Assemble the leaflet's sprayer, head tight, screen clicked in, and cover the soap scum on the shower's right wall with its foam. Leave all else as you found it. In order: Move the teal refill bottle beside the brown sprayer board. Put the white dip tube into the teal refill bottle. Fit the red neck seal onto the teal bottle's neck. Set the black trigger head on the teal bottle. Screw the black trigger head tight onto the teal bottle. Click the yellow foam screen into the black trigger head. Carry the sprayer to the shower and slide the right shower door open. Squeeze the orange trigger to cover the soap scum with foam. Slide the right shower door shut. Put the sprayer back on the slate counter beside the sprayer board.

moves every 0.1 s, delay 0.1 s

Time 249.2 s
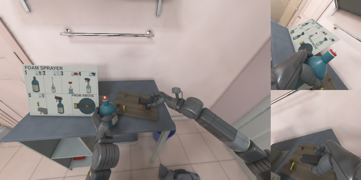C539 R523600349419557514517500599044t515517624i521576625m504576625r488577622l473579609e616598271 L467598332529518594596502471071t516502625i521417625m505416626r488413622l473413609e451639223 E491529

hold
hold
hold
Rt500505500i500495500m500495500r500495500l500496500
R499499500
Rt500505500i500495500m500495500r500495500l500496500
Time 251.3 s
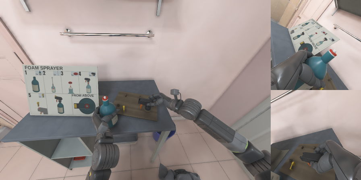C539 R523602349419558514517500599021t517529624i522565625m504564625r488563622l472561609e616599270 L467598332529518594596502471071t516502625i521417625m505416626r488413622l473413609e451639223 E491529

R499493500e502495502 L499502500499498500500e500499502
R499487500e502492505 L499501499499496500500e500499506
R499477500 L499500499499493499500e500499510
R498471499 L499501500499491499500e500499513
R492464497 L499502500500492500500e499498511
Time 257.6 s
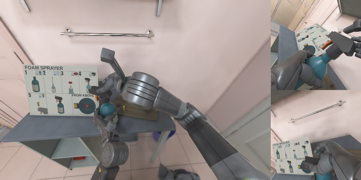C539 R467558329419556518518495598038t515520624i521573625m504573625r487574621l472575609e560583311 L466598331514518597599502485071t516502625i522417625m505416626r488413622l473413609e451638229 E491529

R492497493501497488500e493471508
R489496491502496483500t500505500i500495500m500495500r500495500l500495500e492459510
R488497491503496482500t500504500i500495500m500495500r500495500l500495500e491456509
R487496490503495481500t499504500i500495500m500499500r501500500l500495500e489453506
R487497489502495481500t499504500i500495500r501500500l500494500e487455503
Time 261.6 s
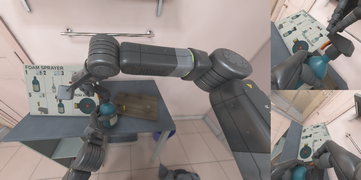C539 R455564325494597524408485537000t514540625i521549625m504553625r488556621l472553609e558530311 L468598332551518584585502448071t516502625i521416625m505415626r488412622l473413609e423635230 E491529

R523500538501487501500t501505498r500498500 L502504501499507500500
R532500525501487501500m500499500 L502504500499507500500
R538500514500487500500t503517493i499490496m500496499r500498499 L502504499499506499500
R540500497500487500500t506531484i497481491m500492497r500496498 L502504499499506499500e484494499
R538499483500487500500t507537477i496477488m501490495r501496498 L502504499499507500500e483493499
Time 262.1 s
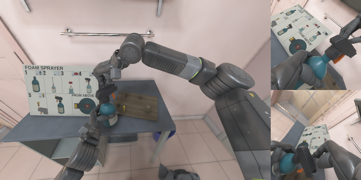C539 R468564339487597522402484515000t513546623i523550625m504553625r488551621l472553609e570540312 L468598332559518579580502440071t516502625i521416625m505415626r488412622l473413609e416633230 E491529

R530500473500487500500i496479488r501497499 L501504499499507500500e484493499
R520500469500487500500t508531480e522504494 L500504500499506499500e486493498
R505500466500487499500t508530480 L500504500499506499500e486493498
R492499465500487499500t506523485i498485492m500491495 L500504500499506500500
R483500468499487500500t504516491i499490496m499493497r499501501 L500504500499506500500
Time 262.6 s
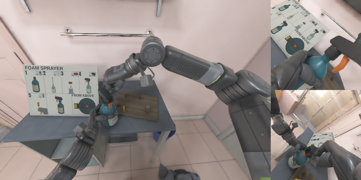C539 R478564325483597519402484492000t513551621i521547624m505554625r489547619l472553609e583544310 L468598332567518572573502432071t516502625i521416625m505415626r488412622l473413609e408629231 E491529

R478501473499487500500t503508495i500494498m499496498r499502501 L500504500499506499500
R471501482500487500500t502500499i500498500m500499500r499503501 L500504501499507499500
R465500492500487500500t500493502i499504501m500501501r500502501 L500504501499507500500
R463500510500487500500r500502501e459502508 L501504501499507500500
R466500527500488500500t501496501e458501506 L501504500499506499500
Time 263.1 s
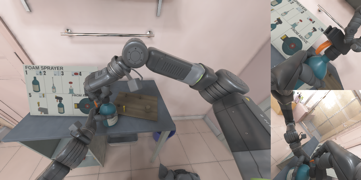C539 R464565315479597514406484470000t512547621i523547625m503554626r488548620l472553609e572545313 L468598332574519565566502425071t516502625i521416625m505415626r488412622l473413609e401625231 E491529

R477500535500489500500t501497500e463504504 L501504500499506499500
R490500533500490500500e473506502 L502504500499505500500
R498499527500492501500e481504501 L503504500499504500500
R501499519500494501500t501498501r500501500 L503504500499503500500
R503500510t503511496i500496499m501495498r500499500
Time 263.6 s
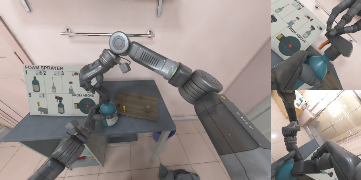C539 R455565330477597509413483453000t511546620i522546624m503555626r488550621l472553609e555547315 L469598332579518559560502420071t516502625i521416625m505415626r488412622l473413609e397621231 E491529

R502499503501499500500t506525487i499488494m501491495r500497499
R502499500t507532481i498484491m501489494r501496498
Ri500484491r501496498
Rt510529482
Ri501486492m504487493r500499500
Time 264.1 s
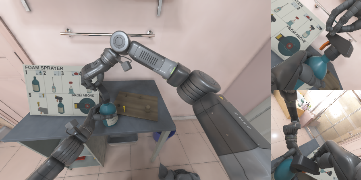C539 R456565331477597509414484452000t509552619i519542622m501556626r489546619l472553609e554547315 L469598331579519558559502419071t516502625i521416625m505415626r488412622l473413609e396621231 E491529

R502499499t508521488i501490495m504489495r500501501
R503499499t506514493i502494498m503491496r499502501
Rt505507497i503499500m501493497r499503501
Rt502499500i501502501m500495498r499503501
Rt501493502i499506502m500497499r500503501
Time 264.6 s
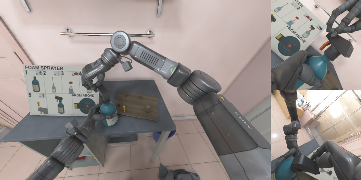C539 R456565331477597509414484452000t512551620i524543623m504556626r488548620l472553609e554548315 L469598331579519558559502419071t516502625i521416625m505415626r488412622l473413609e396621231 E491529

Rt501494502
R501497499t501493502i501507502m500500499r500503501l500502501
R500493499t501484503i503516504m500508500r499510501l498509501
R500487498499499499500t501473503i502525504m500519501r499521501l499516501
R503483496499498496500t501473502i502527502m500514499r500517500l501517500
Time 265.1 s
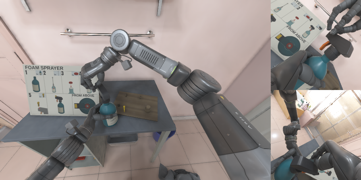C539 R456563331477597509414484451001t512541622i524553626m503560626r487557622l471559610e554547315 L469598331579519558559502419071t516502625i521416625m505415626r488412622l473413609e396621231 E491529

R509485496498497494500t501478501i501515499m500511499l501514499
R515490496497496491500t503483501i499509498r501507500l501510499
R519495497496495490500t502494501i498505499
R519496496496495489500t501501501i498503499r500504500
R517498496497495490500t500504500
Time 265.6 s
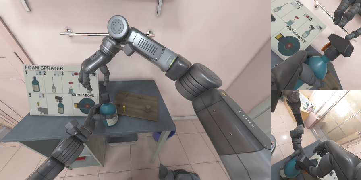C539 R462558329490599503416493446046t514514624i523575627m503575626r488575622l472578609e550541314 L469598331579519558559502419071t516502625i521416625m505415626r488412622l473413609e396621231 E491529

R514498497498496492500t500504500i499500499
R509498498498498495500t500502500
R505498499t501501501i499500500
Ri499500500
hold
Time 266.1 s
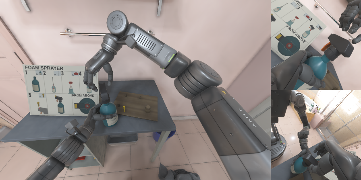C539 R467558328500600499418500443043t515518624i521575626m503575626r488576622l472578609e548539313 L469598331579518558559502419071t516502625i521416625m505415626r488412622l473413609e396621231 E491529

hold
R501504500500501500500
R501509499500503500500e507501501
R501515499501504499500e510505501
R501518499501505499500e510508502
R500517499500505500500
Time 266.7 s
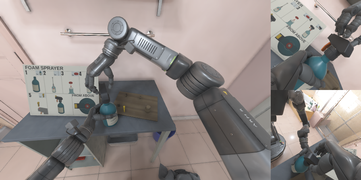C539 R467562328501600500416501446042t515518625i521575626m503575626r488576622l472578609e550540313 L469598332579519558559502419071t516502625i521416625m505415626r488412622l473413609e396621231 E491529

R501512500500504500500
R501505499
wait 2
R501499500
Rt500503500i500497500m501497500r500497500l500497500
Rt500506500i500494500m501494500r500495500l500495500
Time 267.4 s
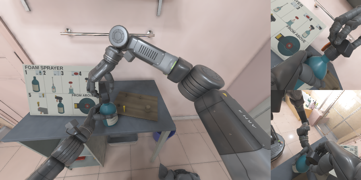C539 R467567328501600500413501450042t515518625i521575626m503575626r488576622l472578609e553543314 L469598331579518558559502419071t516502625i521416625m505415626r488412622l473413609e396621231 E491529

Ri500494500r500495500l500495500
Rt500505500i500494500m500494500r500495500l500495500
Rt500505500i500494500m500494500r500495500l500495500
Rt500505500i500497500m500494500r500495500l500495500
Rt500505500i500500499m500494500r500495500l500495500
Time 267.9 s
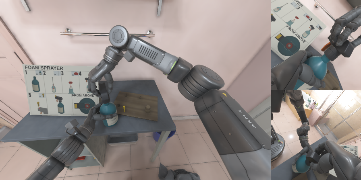C539 R467567328501600500413501450027t515525625i521568626m504567626r488568622l472570609e553543314 L469598331579518558559502419071t516502625i521416625m505415626r488412622l473413609e396621231 E491529

Rt500507498i500494498m500498499r500493500l500493500
Rt502523492i500485496m500494497r500494500
Rt504537483i499477492m500489494r500495498
Rt505541480i499476491m500488495r501493497
Ri499475491m500487495l500499500
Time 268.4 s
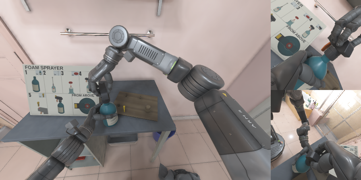C539 R467567328501600500413501450021t516529624i521566625m504564625r488562622l472562609e553543314 L469598331579518558559502419071t516502625i521416625m505415626r488412622l473413609e396621231 E491529

Rr501494498
hold
Rt504540480i498475490
hold
R501499499501501500500
R501499499501504500500
R501499500500507500500
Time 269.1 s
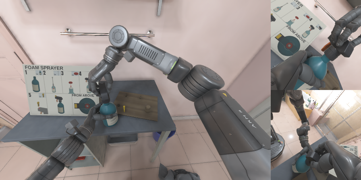C539 R467567328501600500413501451020t516529624i520566626m503564625r488562622l472561609e553543314 L469598331579518558559502419071t516502625i521416625m505415626r488412622l473413609e396621231 E491529

R501499500500512500500
R501499500500517501500
R501499499501519501500
R501499500501520500500l501497499
R501499500500520500500e514489497
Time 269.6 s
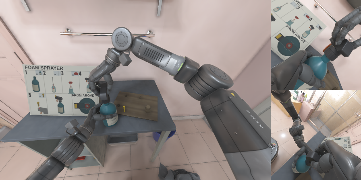C539 R467567328501600500403501474020t515529624i521565626m503564625r488563622l472562609e558542314 L469598331579518558558502419071t516502625i521416625m505415626r488412622l473413609e396621231 E491529

R501499500500520500500
R501499500500520500500
R501499500501520500500
R501499500501521501500
R501499500501521501500
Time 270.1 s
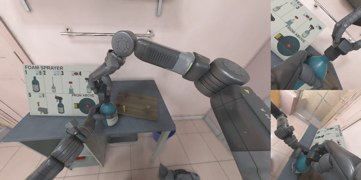C539 R467567328501600500400501508021t514529624i521565625m503564625r488563622l472562609e564537312 L469598331580518557558502419073t516503625i521416625m505415626r488412622l473412609e395620232 E491529

R501498501500521500500i499477491r500493497l500498500e505483494
R501498501500520500500
R501499500501520500500
R501499500501520500500l501497499
R501498500501520500500
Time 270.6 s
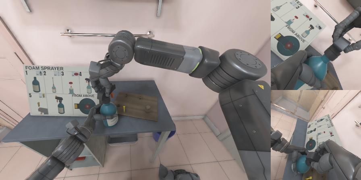C539 R466567328501600500409501542021t514529624i519565625m503564625r487563622l471562610e566530310 L469598332580519557558502419074t516504625i521416625m505414626r488411622l473412609e395620232 E491529

R501498500500520500500
R501498500500516500500
R501498500501511500500
R502498500501507500500e498491496
Rt507541480r501494498l500498500
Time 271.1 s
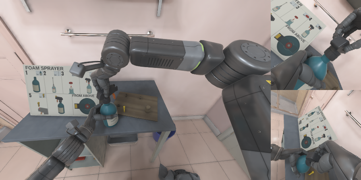C539 R466567328501600500423500564021t514529624i519564625m503564625r487563621l472562609e564524308 L469598332580518557558502418074t516504625i521416625m505414626r488411622l473412609e395620232 E491529

hold
hold
R501498500500504500500l500496499
R501498500500508500500
R501498500501514500500
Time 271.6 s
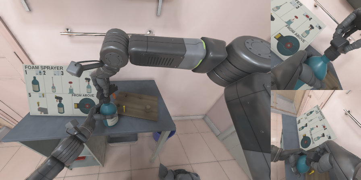C539 R466567328501600500425501567021t513529624i519564625m503564626r487564622l471562609e564522307 L469598331580518557558502418074t516504625i521416625m505414626r488411622l473412609e395620232 E491529

R501498500501518500500
R501498499501521500500i501480492
R502498500500520500500t512543479i501482493m501488495 L499504498498499500500
R502498500500517500500
R502498500500513500500t515544479i499486495m501490495l498491499
